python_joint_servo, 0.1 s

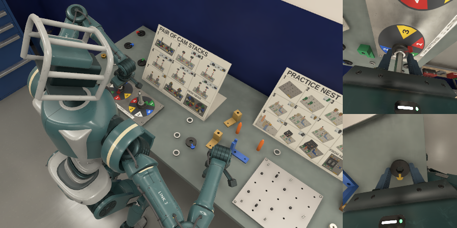R joints 114 112 -121 129 -103 89 113, 250 -445 14, 0 -1 -100, -100 8 0, 49. L joints 110 30 -120 127 93 -90 1, 327 190 53, 1 44 -90, -100 2 0, 42. Torso joints 329. Base. Camera -177 -596 1038, 44 39 -81, 66 -75 0
right.servo_j([1.994, 1.960, -2.117, 2.246, -1.793, 1.559, 1.979])
right.gripper.move(0.049)
left.servo_j([1.925, 0.525, -2.099, 2.219, 1.626, -1.573, 0.010])
left.gripper.move(0.042)
torso.move(0.329)
base.move(0.000, 0.000, 0.000)

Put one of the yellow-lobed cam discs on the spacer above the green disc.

right.servo_j([1.999, 1.962, -2.084, 2.254, -1.771, 1.590, 1.979])
right.gripper.move(0.039)
left.servo_j([1.947, 0.534, -2.081, 2.225, 1.651, -1.589, 0.001])
